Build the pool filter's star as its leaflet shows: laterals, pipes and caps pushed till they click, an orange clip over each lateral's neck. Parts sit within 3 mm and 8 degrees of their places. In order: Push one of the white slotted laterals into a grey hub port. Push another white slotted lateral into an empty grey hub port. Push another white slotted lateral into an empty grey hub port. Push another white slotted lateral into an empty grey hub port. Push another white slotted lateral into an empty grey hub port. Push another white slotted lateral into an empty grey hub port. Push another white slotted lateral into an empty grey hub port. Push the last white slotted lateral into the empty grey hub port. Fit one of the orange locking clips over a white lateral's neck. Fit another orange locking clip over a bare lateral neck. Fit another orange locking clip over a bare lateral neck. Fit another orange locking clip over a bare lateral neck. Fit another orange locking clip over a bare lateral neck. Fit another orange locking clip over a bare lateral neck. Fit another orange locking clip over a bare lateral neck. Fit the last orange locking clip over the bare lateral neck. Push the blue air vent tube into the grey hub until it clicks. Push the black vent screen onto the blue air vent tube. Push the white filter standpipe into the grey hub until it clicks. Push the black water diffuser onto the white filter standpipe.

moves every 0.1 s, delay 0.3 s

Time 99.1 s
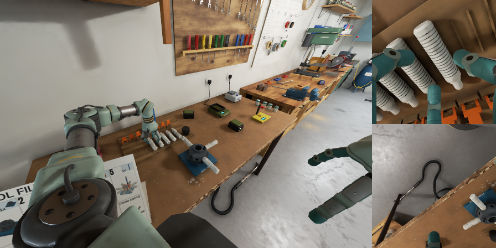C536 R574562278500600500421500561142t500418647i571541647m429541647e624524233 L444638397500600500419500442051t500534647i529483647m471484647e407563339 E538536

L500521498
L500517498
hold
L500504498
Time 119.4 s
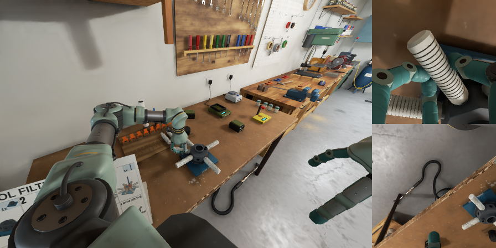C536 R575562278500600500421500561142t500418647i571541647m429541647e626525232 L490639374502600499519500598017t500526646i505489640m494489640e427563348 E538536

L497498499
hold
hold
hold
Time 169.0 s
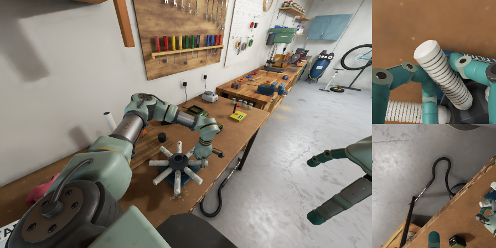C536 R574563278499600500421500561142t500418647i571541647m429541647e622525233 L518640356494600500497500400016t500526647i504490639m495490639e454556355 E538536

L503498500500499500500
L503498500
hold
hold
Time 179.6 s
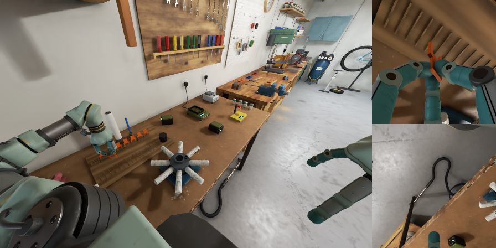C536 R575563278500600500421500561142t500418647i571541647m429541647e625525233 L405621356499600501470499595000t500509646i505495645m495495646e373569292 E538536

L587488483500540499500
L587488483500539499500
L587490483500539499500
L586491483500538499500
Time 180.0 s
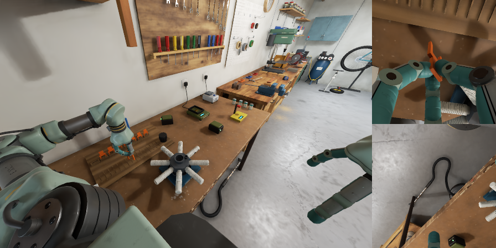C536 R575563278500600500421500561142t500418647i571541647m429541647e624525233 L431617352500600500511500599000t500509646i505495645m495495646e377565304 E538536

L584495483499536499500
L580498484499531499500
L567505486499523499500
L552512489500514499500
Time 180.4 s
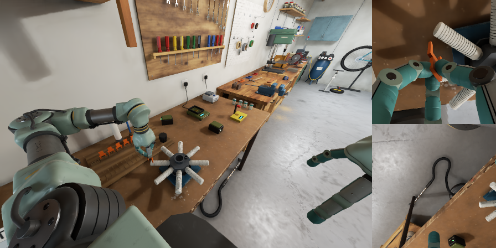C536 R575563278500600500421500561142t500418647i571541647m429541647e624525233 L457615347500600500549500587000t500509646i505495645m495495646e388557322 E538536

L532519492
L516522495
L506517497500501499500e508502506
L501510499e505500503
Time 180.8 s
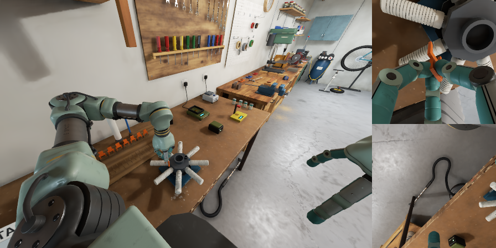C536 R574563278500600500421500561142t500418647i571541647m429541647e624525233 L476617344500600499569501573000t500509646i505495645m495495646e405549338 E538536

hold
hold
hold
hold
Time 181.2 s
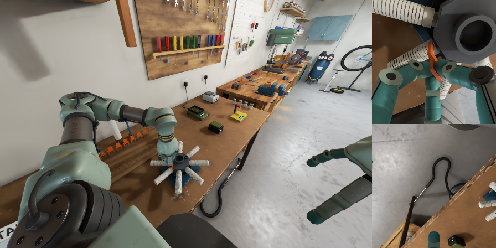C536 R574563278500600500421500561142t500418647i571541647m429541647e624525233 L479622343500600499570500572000t500509646i505495645m495495646e410550341 E538536

hold
L501499500499501499500
L502500502498502498500
L503502503497502498500
L502504503
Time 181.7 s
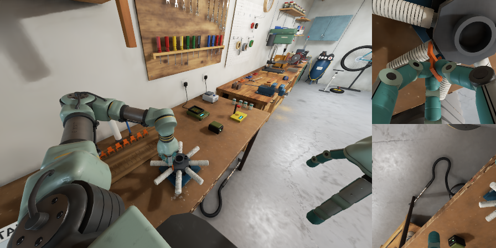C536 R574563278500600500421500561142t500418647i571541647m429541647e624525233 L479622344500600499570500572000t500509646i505495645m495495646e410550341 E538536

L501505501
L501506499
L500507498
L500507498
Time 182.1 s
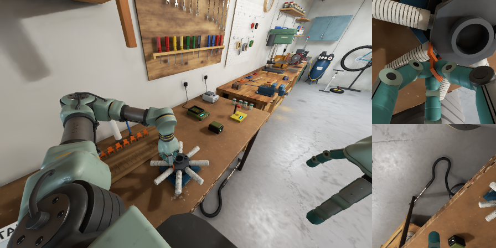C536 R574563278500600500421500561142t500418647i571541647m429541647e624525233 L480623345502600497571501570000t500509646i505495645m495495646e410550341 E538536

L500507498
L500507499
L500507499
L500507499
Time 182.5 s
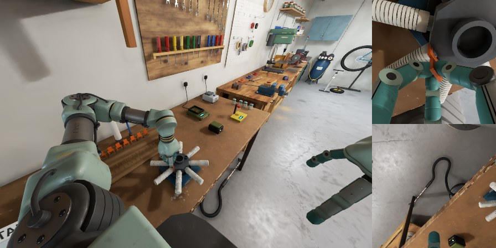C536 R574563278500600500421500561142t500418647i571541647m429541647e624525233 L480626345502600496571501570000t500509646i505495645m495495646e410551341 E538536

L500507499
L500506498
L500506498
L500505498
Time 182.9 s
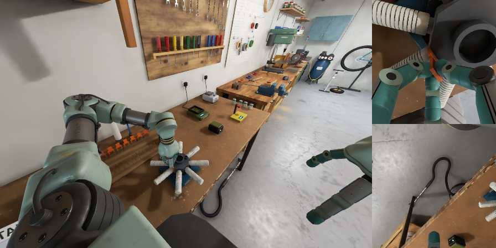C536 R574563278500600500421500561142t500418647i571541647m429541647e624525233 L480628345502600496571501570000t500509646i505495645m495495646e411552342 E538536

hold
Lt500468475
hold
hold
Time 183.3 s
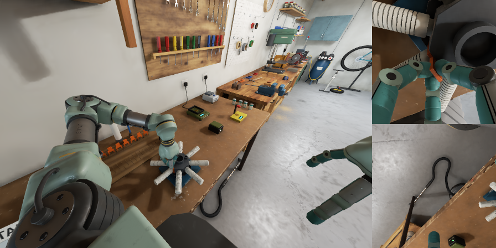C536 R574563278500600500421500561142t500418647i571541647m429541647e624525233 L480630345502600497571501570000t500509646i505495645m495495646e411552342 E538536

L500499499
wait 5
Lm535523459
Li466523460m534523459
Lt500473481i472520470m529520469
Lt500489494i489509491m511509491
Lt500501500i504500500m496500500
Lt500502500i506499500m495499500
Lt500503499i506499500m494499500
Lt500503499i506499500m494499500
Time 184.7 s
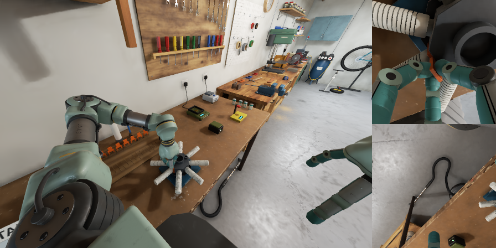C536 R574563278500600500421500561142t500418647i571541647m429541647e624525234 L480630345502600497571501570000t500509646i505495645m495495646e411552342 E538536

Lt500505500i508498501m492497501
Lt500505501i506498502m494498501
L500496498t500502501
L499485499t500501501m499500500
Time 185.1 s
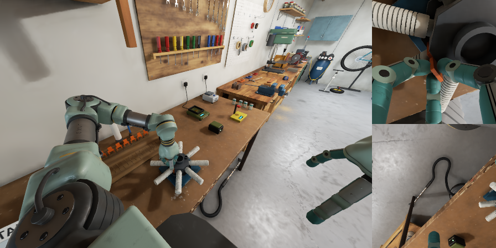C536 R574563278500600500421500561142t500418647i571541647m429541647e624525233 L480631345502600497571501570010t500513645i510493645m489493645e411553342 E538536

L495473500t500504501i503499500m498499500
L478470504500495500500i502499500
L456474509500490500500
L435482514500479501500
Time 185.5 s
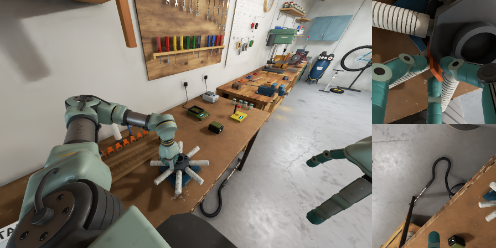C536 R574563278500600500421500561142t500418647i571541647m429541647e624525233 L480630345502600496571501570020t500517646i516491646m483491646e411552342 E538536

L421489518500470501500
L415494519500463502500i499500500m501500500
L412498520500459502500
L412500520500457503500e459522445
